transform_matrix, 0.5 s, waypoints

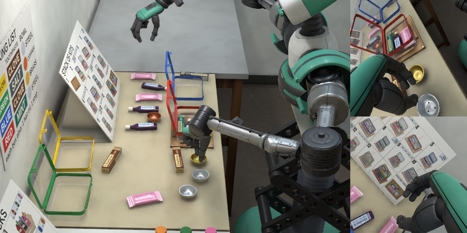R 595 -344 203, 8 3 -100, 94 33 9, 34, tips 15 22 125, 24 72 125, 6 72 125, -10 40 66, -21 39 60. L 403 219 74, 0 -1 -100, -9 100 -1, 16, tips 15 -31 125, 24 -62 125, 7 -62 125, -10 -40 66, -21 -39 60. Base. Camera 488 1582 1075, 0 -84 -54, -100 0 1
right matrix: -0.331 0.940 0.080 0.595 0.944 0.330 0.030 -0.344 0.002 0.085 -0.996 0.203; gripper: 0.034; thumb: 0.015 0.022 0.125; index: 0.024 0.072 0.125; middle: 0.006 0.072 0.125; ring: -0.010 0.040 0.066; little: -0.021 0.039 0.060
left matrix: -0.996 -0.092 -0.004 0.403 -0.092 0.996 -0.007 0.219 0.005 -0.006 -1.000 0.074; gripper: 0.016; thumb: 0.015 -0.031 0.125; index: 0.024 -0.062 0.125; middle: 0.007 -0.062 0.125; ring: -0.010 -0.040 0.066; little: -0.021 -0.039 0.060
base: 0.000 0.000 0.000

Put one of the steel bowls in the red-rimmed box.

right matrix: -0.331 0.940 0.080 0.595 0.944 0.329 0.030 -0.344 0.002 0.085 -0.996 0.203; index: 0.024 0.072 0.126; ring: -0.010 0.040 0.065; little: -0.021 0.039 0.059
left matrix: -0.996 -0.091 -0.005 0.402 -0.091 0.996 0.002 0.225 0.005 0.003 -1.000 0.031; gripper: 0.015; thumb: 0.015 -0.031 0.124; middle: 0.006 -0.062 0.125; little: -0.021 -0.039 0.059
